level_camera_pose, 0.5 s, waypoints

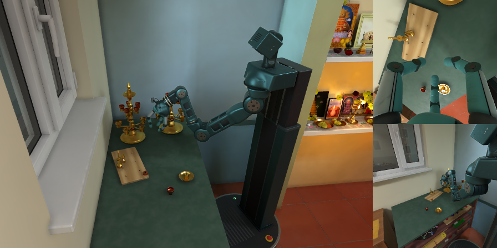R -144 794 1288, -30 95 -6, 93 30 22, 44, tips 0 -30 153, 26 15 152, -26 15 152. Base. Camera 1019, 2 51 86, 100 -3 0
R464698572470595494593530522044t500500500i500500500m500500500 B500500500

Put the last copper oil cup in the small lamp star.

R475717526490599493579512559044i500500501m499500500
